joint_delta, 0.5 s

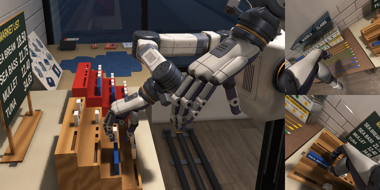R joints 95 1 -92 88 -133 96 -83, 590 90 144, 20 -5 -98, 95 -22 20, 23, tips 15 28 124, 24 65 126, 7 66 126, -10 40 66, -22 39 59. L joints 122 72 -82 93 -91 93 -159, 511 433 365, 0 0 -100, -100 0 0, 96, tips 15 12 123, 21 -106 124, 4 -106 125, -13 -107 122, -28 -104 102. Torso joints 644. Camera 778 891 620, -28 -88 -39, -95 31 -1

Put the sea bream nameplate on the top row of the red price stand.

R452442488409453464490501t500500500i500500500m500500500r500500499l500500500 L498502500502500498500500 T502
